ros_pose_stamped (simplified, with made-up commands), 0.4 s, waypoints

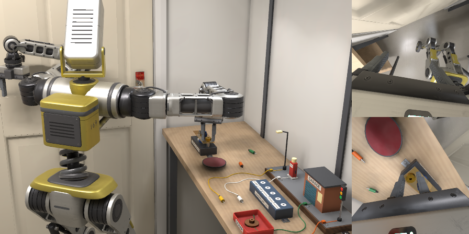R 389 -366 74, 0 0 -100, -6 100 0, 31. L 168 384 245, 0 0 -100, 0 -100 0, 110. Base. Camera -1456 -842 846, 89 30 -34, 32 -95 1
right_pose: {position: {x: 0.3895, y: -0.3661, z: 0.0742}, orientation: {x: -0.031, y: 1.000, z: -0.001, w: 0.001}}
right_gripper: {position: 0.0308}
left_pose: {position: {x: 0.1685, y: 0.3844, z: 0.2450}, orientation: {x: -1.000, y: 0.001, z: 0.000, w: 0.000}}
left_gripper: {position: 0.1100}
base: {forward: 0.0000, left: 0.0000, turn_left: 0.000}

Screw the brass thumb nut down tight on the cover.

right_pose: {position: {x: 0.3895, y: -0.3656, z: 0.0729}, orientation: {x: 0.012, y: 1.000, z: 0.000, w: 0.001}}
right_gripper: {position: 0.0000}
base: {forward: -0.0001, left: 0.0000, turn_left: 0.000}
